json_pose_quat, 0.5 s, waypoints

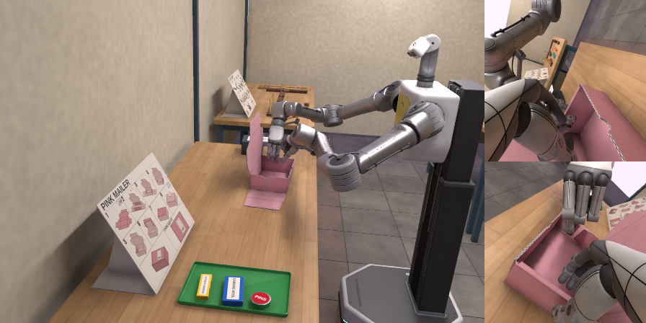R 634 -108 73, 5 -2 -100, 8 100 -2, 32, tips 15 26 134, 25 76 135, 7 74 135, -11 75 132. L 595 -4 114, 51 -21 -83, 11 98 -17, 11, tips 17 -32 122, 18 -72 124, 7 -46 78, -11 -44 70. Base. Camera 524 1815 784, 13 -93 -36, -99 -15 3
{"right": {"position": [0.634, -0.108, 0.073], "rotation": [0.026, 0.041, 0.999, -0.011], "gripper": 0.032, "thumb": [0.015, 0.026, 0.134], "index": [0.025, 0.076, 0.135], "middle": [0.007, 0.074, 0.135], "ring": [-0.011, 0.075, 0.132]}, "left": {"position": [0.595, -0.004, 0.114], "rotation": [0.270, 0.032, 0.957, -0.098], "gripper": 0.011, "thumb": [0.017, -0.032, 0.122], "index": [0.018, -0.072, 0.124], "middle": [0.007, -0.046, 0.078], "ring": [-0.011, -0.044, 0.070]}, "base": [0.000, 0.000, 0.000]}

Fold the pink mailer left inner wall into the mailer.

{"right": {"position": [0.635, -0.047, 0.113], "rotation": [0.016, 0.040, 0.999, -0.009], "gripper": 0.042, "thumb": [0.014, 0.021, 0.134], "index": [0.025, 0.080, 0.135], "middle": [0.007, 0.080, 0.135], "ring": [-0.011, 0.081, 0.132]}, "left": {"position": [0.618, 0.110, 0.124], "rotation": [0.168, 0.033, 0.979, -0.113], "gripper": 0.012, "thumb": [0.017, -0.031, 0.122], "index": [0.018, -0.071, 0.124], "middle": [0.007, -0.046, 0.080], "ring": [-0.011, -0.044, 0.072]}}
